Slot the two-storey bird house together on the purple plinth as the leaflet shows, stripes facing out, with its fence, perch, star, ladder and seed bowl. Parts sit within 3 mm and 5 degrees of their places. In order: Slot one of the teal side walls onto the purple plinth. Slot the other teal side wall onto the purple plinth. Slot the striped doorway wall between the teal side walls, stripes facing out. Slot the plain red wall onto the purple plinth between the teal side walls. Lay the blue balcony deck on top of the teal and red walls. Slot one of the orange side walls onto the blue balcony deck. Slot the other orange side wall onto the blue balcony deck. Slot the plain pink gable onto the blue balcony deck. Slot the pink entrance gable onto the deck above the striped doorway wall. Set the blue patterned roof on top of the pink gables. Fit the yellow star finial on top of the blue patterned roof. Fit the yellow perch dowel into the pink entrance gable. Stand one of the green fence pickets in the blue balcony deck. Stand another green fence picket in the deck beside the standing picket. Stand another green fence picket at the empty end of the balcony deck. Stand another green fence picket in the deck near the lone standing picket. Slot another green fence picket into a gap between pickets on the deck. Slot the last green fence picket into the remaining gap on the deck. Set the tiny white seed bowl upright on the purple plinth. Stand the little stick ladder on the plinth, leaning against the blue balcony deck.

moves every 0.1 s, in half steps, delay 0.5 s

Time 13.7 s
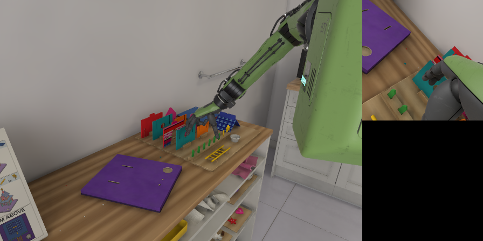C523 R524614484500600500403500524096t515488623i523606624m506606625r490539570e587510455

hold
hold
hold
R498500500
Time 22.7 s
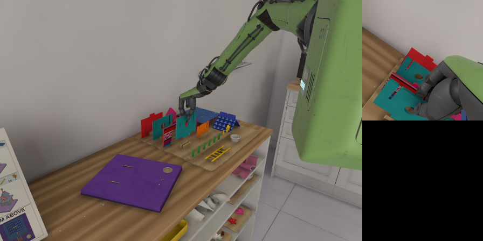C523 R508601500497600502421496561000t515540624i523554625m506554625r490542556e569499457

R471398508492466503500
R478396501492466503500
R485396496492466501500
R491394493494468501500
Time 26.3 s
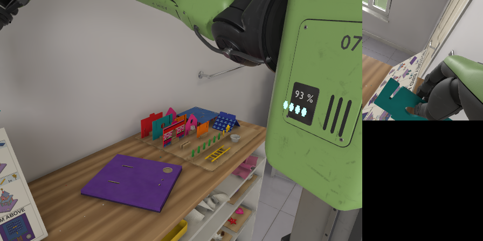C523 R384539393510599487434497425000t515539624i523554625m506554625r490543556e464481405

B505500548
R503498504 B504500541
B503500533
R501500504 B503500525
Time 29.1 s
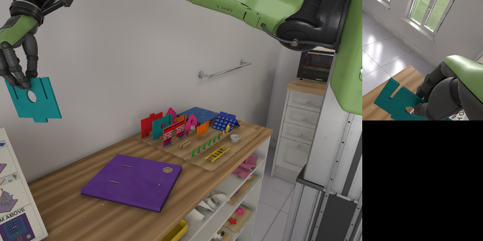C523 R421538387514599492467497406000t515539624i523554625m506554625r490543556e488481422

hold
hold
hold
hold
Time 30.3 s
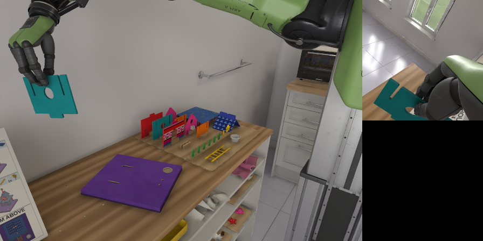C523 R425539392514599492467497406000t515539624i523554625m507554625r490543556e494481430

R517592550499496506500
R521592550499496506500
R525590549501496506500
R529590549501496506500
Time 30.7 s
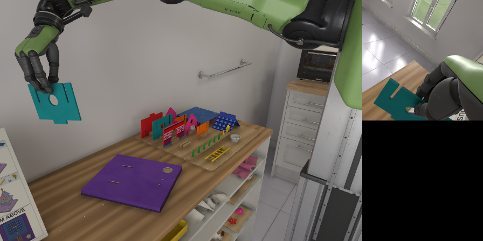C523 R426545396513599492468497405000t515539624i523554625m507554625r490543556e494483432

R533588548501496506500
R537588550501498506500
R539586547501498508500
R545586547503496508500
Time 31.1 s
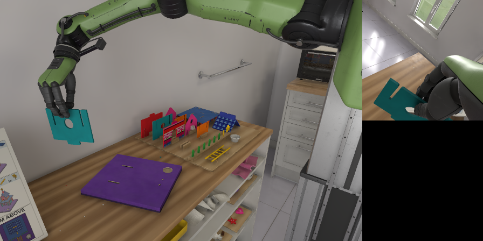C523 R429566407509599491471494404000t515539624i523554625m507554625r490543556e495492440

R549582546503496508500
R550576542503498506500
R541558533503498506500
R529538522t501509497i500496498m499494497
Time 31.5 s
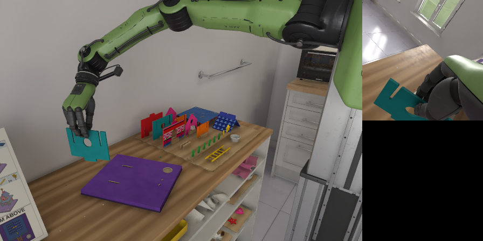C523 R436585418505600492474493404000t515539624i523554625m507554625r490543556e498501449

R513518510
R504506501
hold
hold
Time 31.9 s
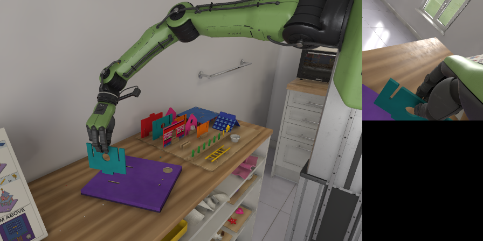C523 R446602427500600493477493403000t515539624i523554625m507554625r490543556e503509457

R498504500503500504500
R498508502505500505500
R498506502504500503500
hold
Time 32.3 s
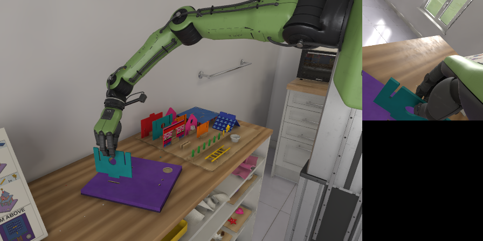C523 R448606430499600494477494403000t515539624i524554625m506553625r490543556e505512460

hold
hold
R502504500
R502518500e500518500
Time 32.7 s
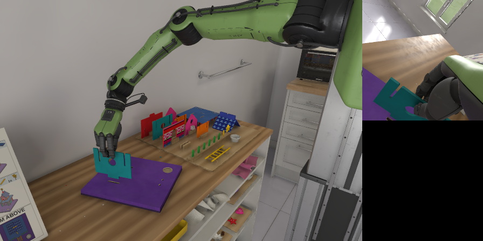C523 R448607430496600496477495403000t515539624i524554625m506553625r490543556e505512460

R500532500e500532500
R498536498e500538500
R498530498e500530498
hold
hold
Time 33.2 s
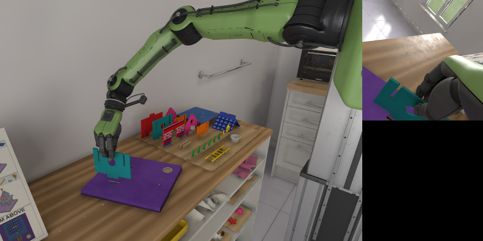C523 R448608430496600497477496403000t515539624i524554625m506553625r490543556e505512460

hold
hold
hold
Rt500505499i499498500m500497499
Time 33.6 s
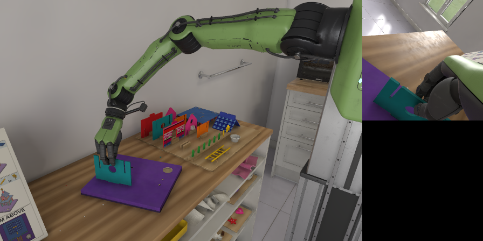C523 R448615430496600496477496403000t515539624i524554625m506553625r490543556e505519460

Rt499500500i500499500m500499500
Rt500499500i500501500m500502500
Rt500497500i500503500m500503500
Rt500497500i500505500m500504500
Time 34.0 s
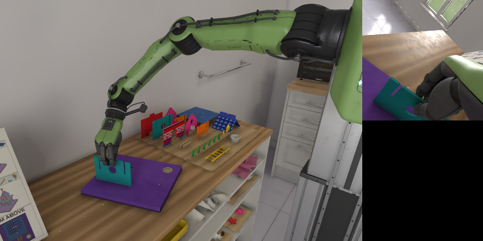C523 R448615430496600497477496403000t515539624i524554625m506553625r490543556e505519460

Rt500494500i500507500m500507500r500499502
Rm500506500r500499505
Rm500505500r500499505
Rr500499506
Rr500499505
Rr500499504
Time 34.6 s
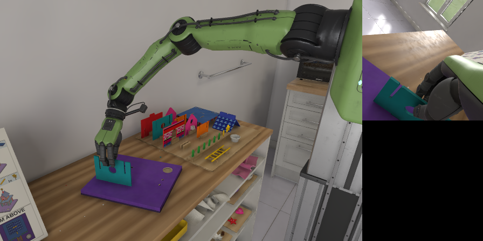C523 R448615430496600497477496403006t515536625i524557625m506556625r490543556e505519460

hold
hold
R500496500
R500482500e500484500
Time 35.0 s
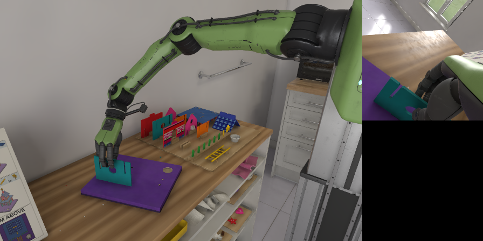C523 R448615430496600497477496403017t515531625i524562625m506563625r490542562e505519460

R502464500e500466500
R502452500e500454500
R504448499e500454498
R502448500e498454498
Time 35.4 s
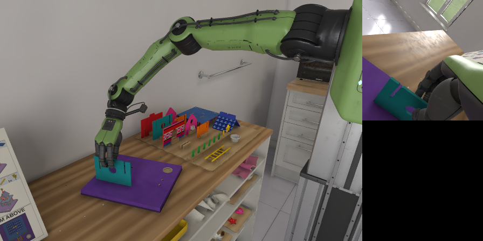C523 R448615430496600497477496403017t515531625i524562625m507563625r490541566e505519460

R502458500e500456500
R502472500e502468502
hold
hold
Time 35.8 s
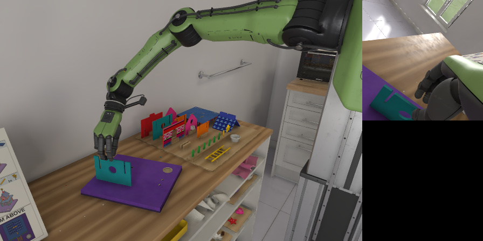C523 R448607430496600496477496403017t515531625i524562625m506563625r490541566e505513460

hold
hold
hold
R495494525501508496500
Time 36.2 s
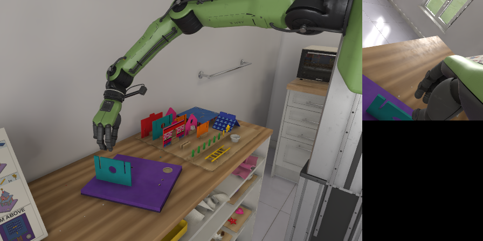C523 R448599430496600497477496403017t515531625i524562625m506563625r490541566e505504460

R491490556501516492500
R491484582500522488500
R493478596502526486500
R498470603502528484500
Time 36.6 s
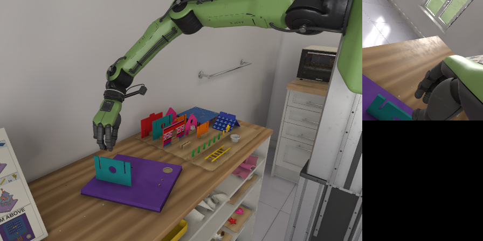C523 R448599430496600497477496403017t515531625i524562625m506563625r490541566e505504460

R501466601502528484500
R507460598504528485500
R511456597504528485500
R517452595502530486500
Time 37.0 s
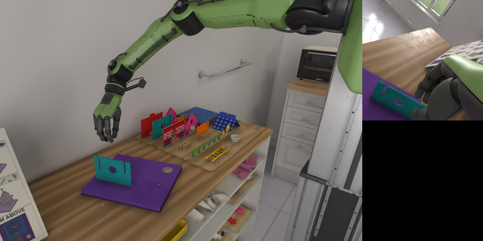C523 R446597443503600497465498406017t515531625i524562625m506563625r490541566e506505461

R522448592502530486500
R528444585502530486500
R531442581502530486500
R537436578502530486500
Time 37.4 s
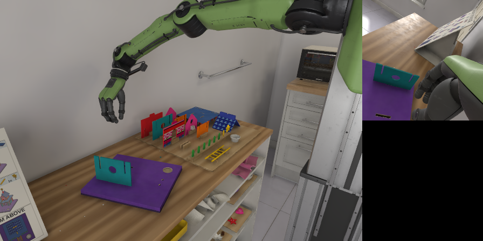C523 R447589465514599497446505416017t515531625i524562625m506563625r490541566e508507463

R538436570502528488500
R533448552503522490500
R522466531501516494500
R512484513501508496500
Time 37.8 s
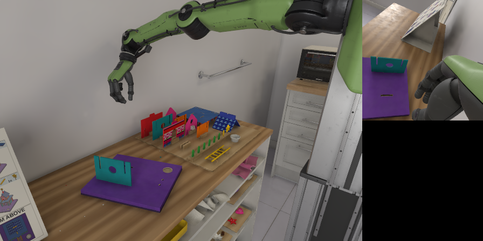C523 R452577485523597494429513430017t515531625i524562625m506563625r490541566e510508466

hold
R500500498
hold
hold
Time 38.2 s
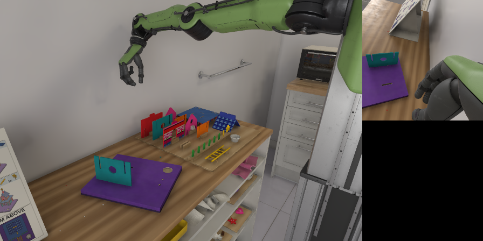C523 R459565498529595491419520445017t515531625i524562625m506563625r490541566e513509468

B506500500
B515500500
R497498496500500500500 B526500500
B537500500
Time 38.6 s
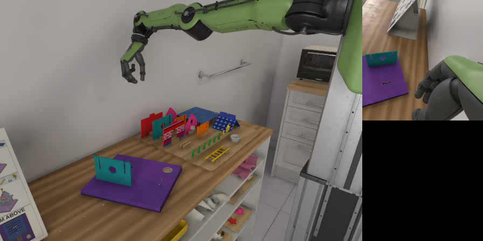C523 R460564499530595490418521447017t515531625i524562625m506563625r490541566e513509468

B546500499
B553500499
R499500496 B560500499
B564500500
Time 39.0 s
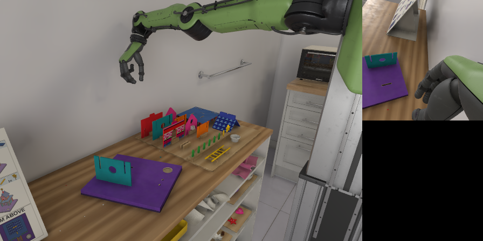C523 R458564497530595490418520447017t515531625i524562625m506563625r490541566e511509466

B567500500
B567500500
B567500499
B563500499
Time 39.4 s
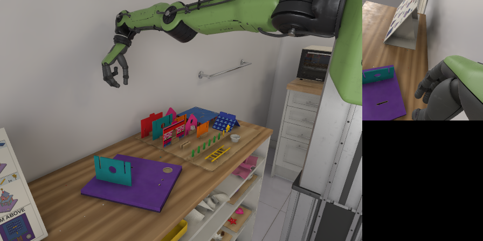C523 R445564480530595490418521447017t515531625i524562625m506563625r490541566e500509451

B558500499
B551500500
B543500500
B534500500
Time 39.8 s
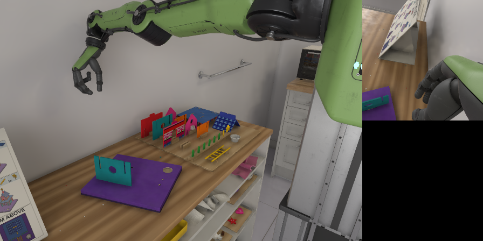C523 R427564456530595490418521447017t515531625i524562625m506563625r490541566e483509429

B524500500
B513500500
B504500496
B499500486
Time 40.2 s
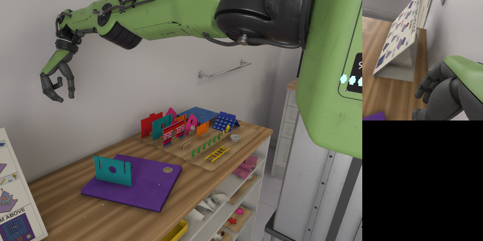C523 R412564437530595490418521447017t515531625i524562625m506563625r490541566e467509409

B499500472
R504500503 B500500458
R502500502 B500500445
B500500436
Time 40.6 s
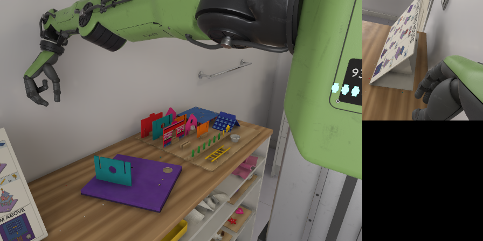C523 R407564430530595490418521447017t515531625i524562625m506563625r490541566e460509400

B500500430
R504500503 B500500427
B500500427
R502498500 B500500431
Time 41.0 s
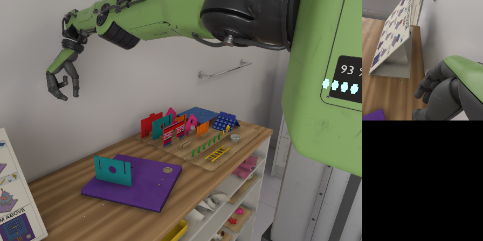C523 R418564446529595487413521455017t515531625i524562625m506563625r490541566e466509408

B500500438
B500500448
R498500498 B500500460
R496500499 B500500474
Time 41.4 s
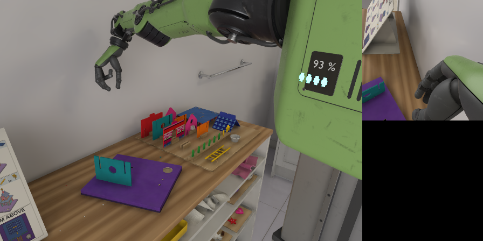C523 R446564475526595482406521475017t515531625i524562625m506563625r490541566e484509426

B500500489
R494498497
hold
hold
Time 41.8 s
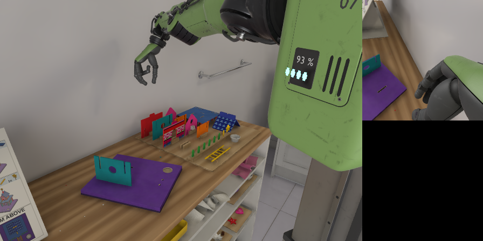C523 R474564493522595477402521492017t515531625i524562625m506563625r490541566e504509440

hold
R502500500
hold
hold
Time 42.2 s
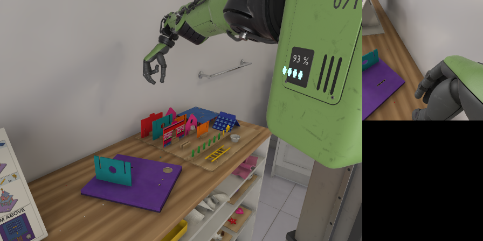C523 R478564496521595477402521495017t515531625i524562625m506563625r490541566e509509443

R497518510504508501500
R497538525510516503500
R499556536517522504500
R500566544519526506500
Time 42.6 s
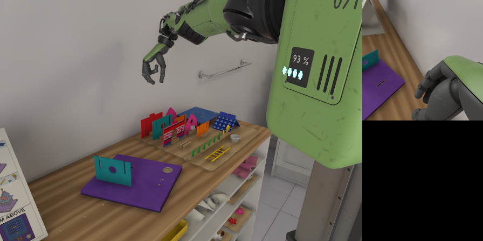C523 R478564496521595477402521495017t515531625i524562625m506563625r490541566e509509442

R500568544521528507500
R502566542521530507500
R505564540521530505500
R509562537521530505500
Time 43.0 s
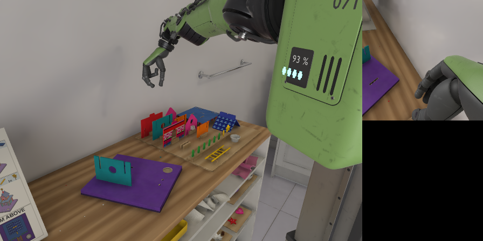C523 R478569499519596480402520503017t515531625i524562625m506563625r490541566e510510443

R511560535521530505500
R512558533521530505500
R514556528521530505500
R517552524521530505500
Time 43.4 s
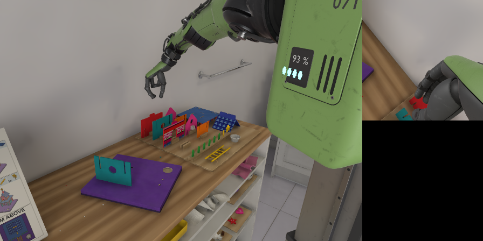C523 R477584508511599490404513526017t515531625i524562625m506563625r490541566e514513443

R514538516517524504500
R511522511510516501500
R505510505
R502504500502502500500
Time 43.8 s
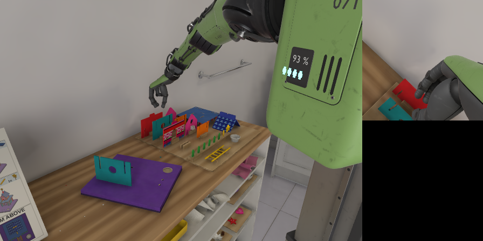C523 R480597516506600503412504548017t515531625i524562625m506563625r490541566e519516443

hold
hold
hold
hold
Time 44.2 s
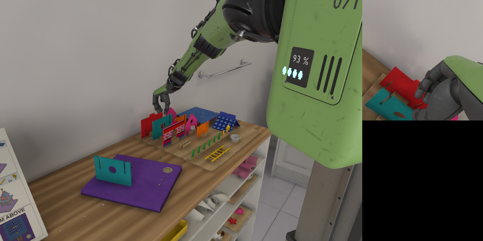C523 R482604519505599512421497561017t515531625i524562625m506563625r490541566e522519443

R500504500
R500518500e500520500
R500532500e500536500
R500542500e500544500
R500538502e500542500
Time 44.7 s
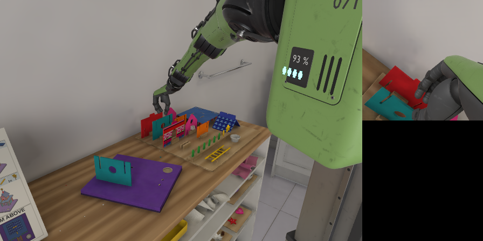C523 R482604519505599512421497561017t515531625i524562625m506563625r490541566e522519443

R500526500e500528500
hold
hold
hold
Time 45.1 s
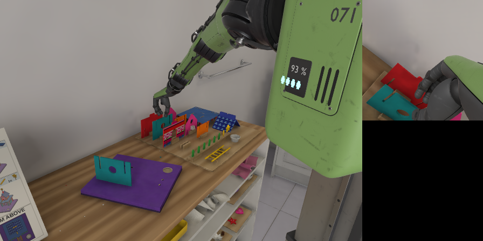C523 R483608519505599512421497561017t515531625i524562625m506563625r490541566e522523443

hold
R500500500
Rt500506500i500496501m500496501
hold
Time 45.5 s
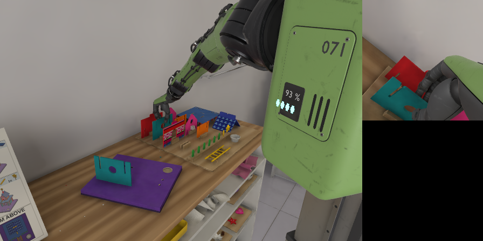C523 R482614520505599512421497561017t515531625i524562625m506563625r490541566e522529443

Rt500506500i500495500m500495500
Rt500505499i500493499m500494499
Rt500505500i500493500m500494500
Rt500504500i499494500m500495500
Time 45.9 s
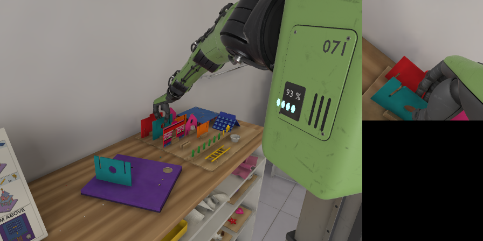C523 R482614520505599512421497561017t515531625i524562625m506563625r490541566e522529443

Rt500501500i499498500m500499500
Rt500506497i499497498m500498498
Rt501510496i499496498m499497498r500500497
Rt501513495i499494497m499495497
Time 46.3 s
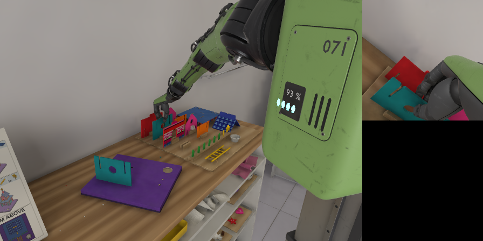C523 R482614519505599512421497561003t515538624i524556626m507556625r490541566e522529443

Rt501511496r500500497
R500496498t501511496r500500497
R500484500i498494498e500488500
R500468500r500500497e500470500
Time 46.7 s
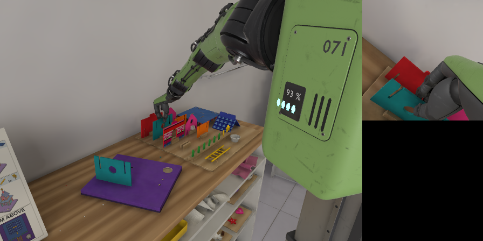C523 R482614519506599512421497561001t515538624i524554626m507555625r490541566e522529443

R502454498e500458500
R501446496r500501497e498452500
R502446498e498452500
R500456498e500458500
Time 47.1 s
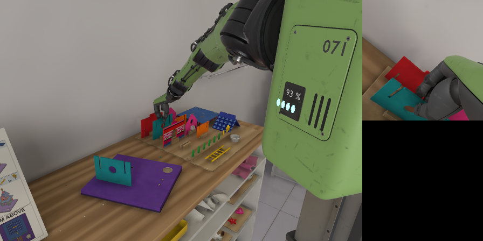C523 R482614519506599512421497561000t515539624i524554625m506554625r490541561e522528443

R500472498r500501498e504470497
hold
hold
hold
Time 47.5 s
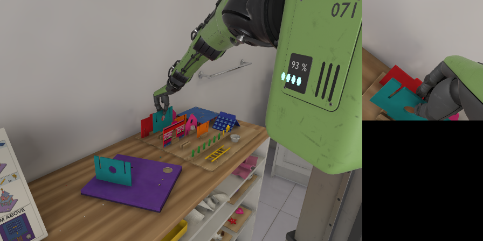C523 R482604520506599512421497561000t515539624i524554626m506554625r490541558e522520443

hold
hold
R492500489500490498500
R483502478497480494500
